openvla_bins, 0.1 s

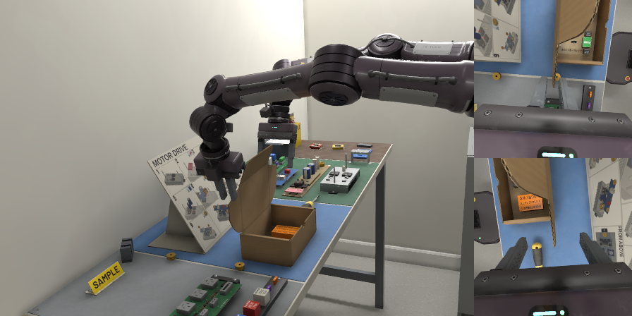R 117 15 1425, -7 100 -1, -89 -6 45, 85. L -21 91 1162, 21 80 55, 89 7 -45, 18. Base. Camera 616, -8 -96 -28

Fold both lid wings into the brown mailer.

128 129 128 128 128 128 197 130 133 132 127 128 127 43 128 128 128
